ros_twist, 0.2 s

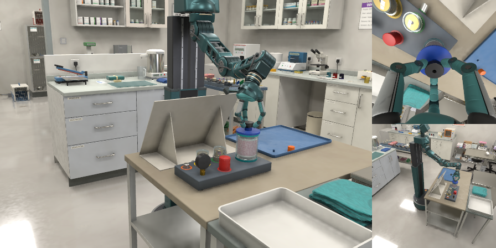R 661 -85 183, 0 1 -100, -21 98 1, 33, tips 0 -23 152, 22 13 152, -22 13 152. Base. Camera 1678 -803 508, -88 40 -26, 41 91 1

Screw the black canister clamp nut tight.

twist: {linear: {x: -0.002, y: -0.005, z: -0.002}, angular: {x: 0.00, y: 0.00, z: -0.60}}
gripper: {position: 0.019}
thumb: {thumb_x: 0.000, thumb_y: -0.038, thumb_z: 0.021}
index: {index_x: 0.052, index_y: 0.033, index_z: 0.027}
middle: {middle_x: -0.059, middle_y: 0.036, middle_z: 0.033}
cmd_vel: {linear: {x: 0.000, y: 0.000}, angular: {z: 0.00}}
